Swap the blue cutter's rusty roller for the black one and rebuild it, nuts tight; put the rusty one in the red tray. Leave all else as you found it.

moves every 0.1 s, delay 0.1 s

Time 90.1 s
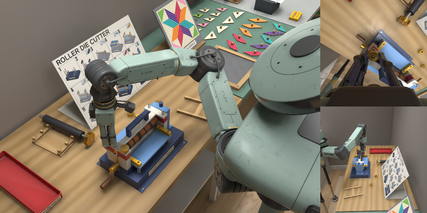C543 R466710439500600500494500600032e541671483

R500500500500510500500e504493498
R500500500500532500500
R500500500500550500500
R500500500500558500500e508482494
R500500500500559501500e506489496
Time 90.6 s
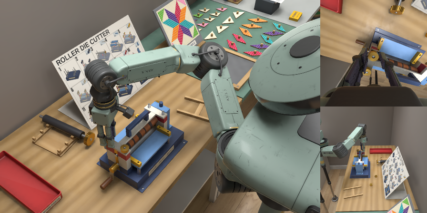C543 R466710439500600500537500593033e544666481

R500500500500559501500e502498499
R500500500500559500500e501499500
R500500500500559500500e500500500
R500500500500558500500e500501501
R500500500500560500500e501499500
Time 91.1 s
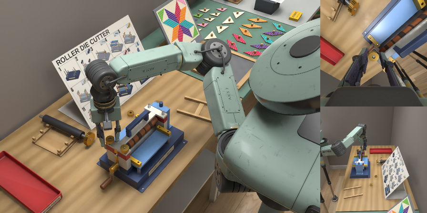C543 R466710439500600500600500507033e545663480

R500500500500559500500e500500500
R500500500500558501500e501501500
R500500500500559501500e501499500
R500500500500559500500e499501501
R500500500500560500500e498504502
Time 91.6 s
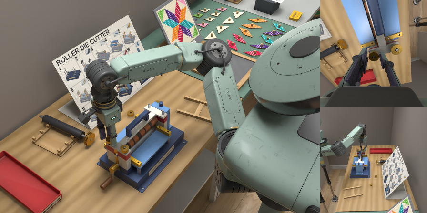C543 R466710439500600500550500413033e545663480

R500500500500558500500e500499499
R500500500500559500500e501500500
R500500500500559500500e499502501
R500500500500560500500e500499500
R500500500500560500500e500500500
